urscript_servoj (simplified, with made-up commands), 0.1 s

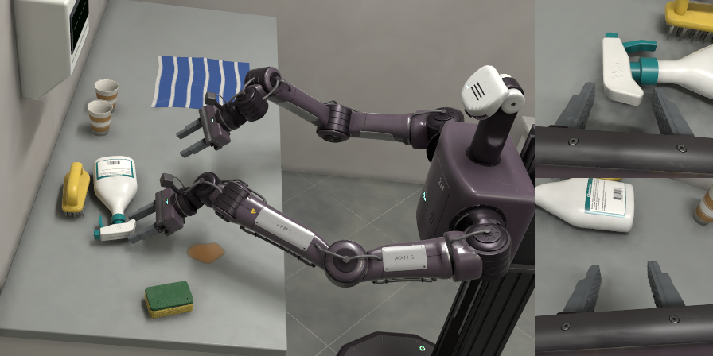R joints 70 22 -31 72 -72 -58 74, 749 -170 113, 76 3 -65, 25 -94 25, 51. L joints 75 4 -55 42 -25 -53 76, 841 67 29, 81 10 -57, 12 -99 0, 62. Torso joints 600. Camera 690 1361 1249, -8 -78 -62, -99 1 13
right: servoj([1.2201, 0.3859, -0.5457, 1.2618, -1.2511, -1.0085, 1.2876])
right: rq_move(138)
left: servoj([1.3039, 0.0685, -0.9676, 0.7396, -0.4361, -0.9235, 1.3337])
left: rq_move(111)
set_torso([0.600])

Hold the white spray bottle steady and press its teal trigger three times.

right: servoj([1.2268, 0.3829, -0.5401, 1.2534, -1.2710, -1.0051, 1.2887])
left: servoj([1.3049, 0.0650, -0.9705, 0.7299, -0.4301, -0.9157, 1.3297])
